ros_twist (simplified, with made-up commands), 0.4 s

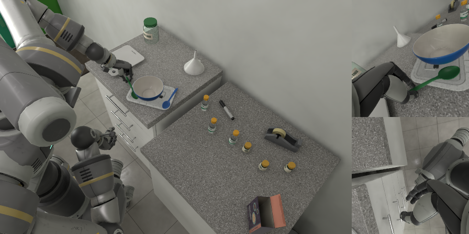R 244 202 56, 11 90 -42, 3 -43 -90, 26, tips 13 20 105, 18 59 106, 4 59 105, -11 59 102, -23 60 92. L 251 490 65, 13 -15 -98, -83 -55 -2, 0, tips 13 -29 105, 14 -47 106, 6 -37 58, -8 -34 51, -18 -34 46. Camera 514 -261 862, -3 57 -82, 100 8 2

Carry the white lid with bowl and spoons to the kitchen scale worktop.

right_twist: {linear: {x: 0.000, y: 0.000, z: 0.000}, angular: {x: 0.00, y: 0.00, z: 0.00}}
right_gripper: {position: 0.026}
right_thumb: {thumb_x: 0.000, thumb_y: 0.000, thumb_z: 0.000}
right_index: {index_x: 0.000, index_y: 0.000, index_z: 0.000}
right_middle: {middle_x: 0.000, middle_y: 0.000, middle_z: 0.000}
right_ring: {ring_x: 0.000, ring_y: 0.000, ring_z: 0.000}
right_little: {little_x: 0.000, little_y: 0.000, little_z: 0.000}
left_twist: {linear: {x: 0.035, y: 0.017, z: 0.000}, angular: {x: 0.02, y: -0.05, z: -0.59}}
left_gripper: {position: 0.000}
left_thumb: {thumb_x: 0.000, thumb_y: 0.000, thumb_z: 0.000}
left_index: {index_x: 0.000, index_y: 0.000, index_z: 0.000}
left_middle: {middle_x: 0.000, middle_y: 0.000, middle_z: 0.000}
left_ring: {ring_x: 0.000, ring_y: 0.000, ring_z: 0.000}
left_little: {little_x: 0.000, little_y: 0.000, little_z: 0.000}
